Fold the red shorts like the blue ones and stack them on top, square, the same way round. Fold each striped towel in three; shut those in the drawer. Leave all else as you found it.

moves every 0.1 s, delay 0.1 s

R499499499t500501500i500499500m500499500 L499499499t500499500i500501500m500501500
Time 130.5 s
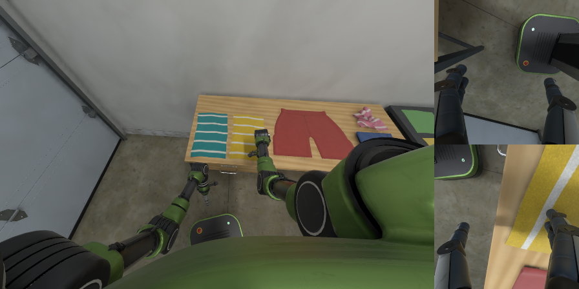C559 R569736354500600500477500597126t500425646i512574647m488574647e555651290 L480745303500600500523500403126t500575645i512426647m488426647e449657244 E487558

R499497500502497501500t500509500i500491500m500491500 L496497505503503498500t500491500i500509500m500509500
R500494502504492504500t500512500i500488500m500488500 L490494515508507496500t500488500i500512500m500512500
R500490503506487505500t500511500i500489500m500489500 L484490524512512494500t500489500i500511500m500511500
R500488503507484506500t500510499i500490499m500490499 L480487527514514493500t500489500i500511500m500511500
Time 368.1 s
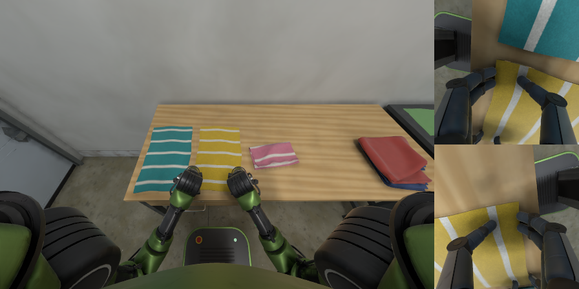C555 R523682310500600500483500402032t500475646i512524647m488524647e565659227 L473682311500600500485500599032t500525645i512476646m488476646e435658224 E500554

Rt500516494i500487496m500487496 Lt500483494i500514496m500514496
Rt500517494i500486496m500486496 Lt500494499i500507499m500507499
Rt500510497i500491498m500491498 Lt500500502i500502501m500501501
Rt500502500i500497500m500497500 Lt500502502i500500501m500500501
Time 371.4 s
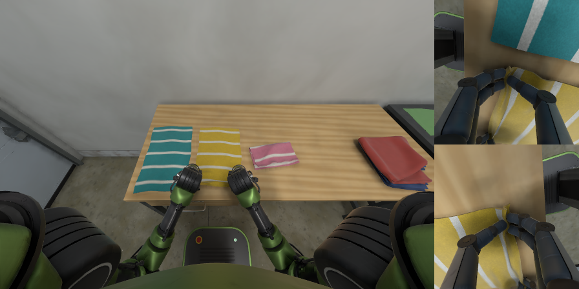C555 R523682312500600500483500401000t500492643i512508645m488508644e564659228 L472682313500600500485500599000t500508643i512491645m488492645e437659225 E500554

R501486506 L500485506
R502479508 L501479509500501500500t500484491
R501476509500501500500 L501476510
R501477512 L501477512
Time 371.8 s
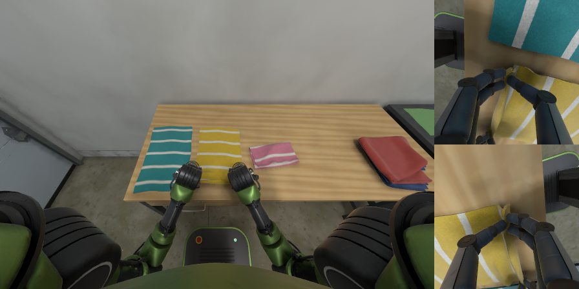C555 R523678314500600500482500402000t500492642i512508645m488508644e562659230 L472678315500600500485500599000t500508643i512491645m488492645e438659228 E500554

R502479515499501500500 L501479515499501500500
R502480517 L502480518
R502481518498500500500 L502481519498500500500
R502481518498500500500 L502481519
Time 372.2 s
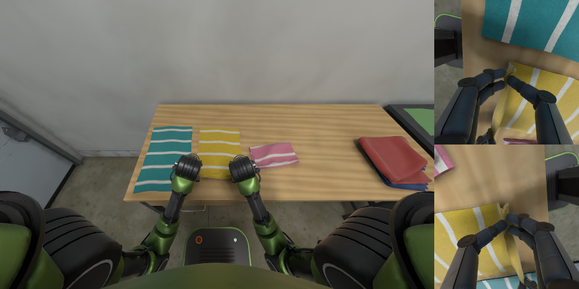C555 R524671319500600499481499402000t500492642i512508645m488508644e557660237 L473671320500600499486501599000t500508643i512491645m488492645e443660236 E500554

R502482518498500500500 L501482519498500501500
R503484519497500500500 L502484521497500500500
R503488521497500499500 L502488523497500500500
R503491524496500499500 L503491525496500500500
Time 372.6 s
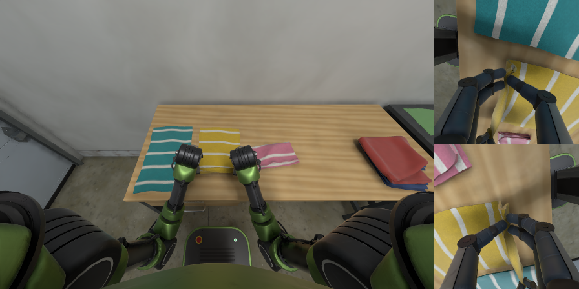C555 R524665325500600496481496402000t500492642i512508645m488508644e552660246 L474665327500600496486504599000t500508643i512491645m488492645e448660246 E500554

R503492525496500500500 L502492526496500500500
R503492525496500500500 L502492526496500500500
R503492524496500500500 L502492526496500500500
R503496525496500500500 L502496527496500500500
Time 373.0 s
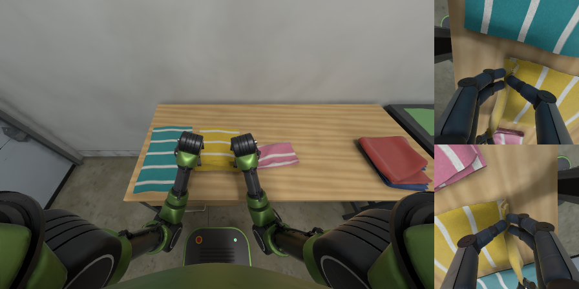C555 R525663333500600491481491402000t500493642i512508645m488508644e548659256 L474663335500600491486509599000t500508643i512491645m488492645e452658257 E500554

R503501526495500500500 L503501528495500500500
R503506527494500500500 L503505529494500500500
R503507528494500500500 L503507529493500500500
R503507528493500500500 L502507529493500500500t500484492
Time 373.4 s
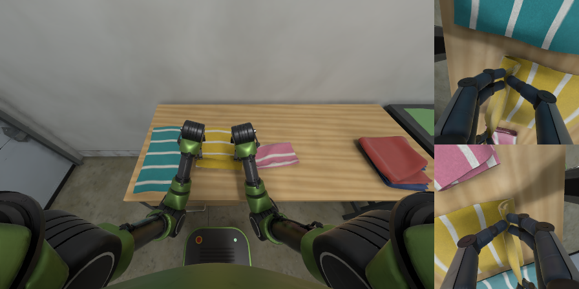C555 R526663342500599484481485403000t500493642i512508645m488508644e546656266 L475663345500599485486515598000t500508642i512491645m488492645e454655268 E500554

R503508528494500500500 L502508529494500500500
R503511526493500500500t500516492 L502511528494500500500
R503515525493500499500 L502515527494500500500
R503518525493500499500 L503518527493500500500
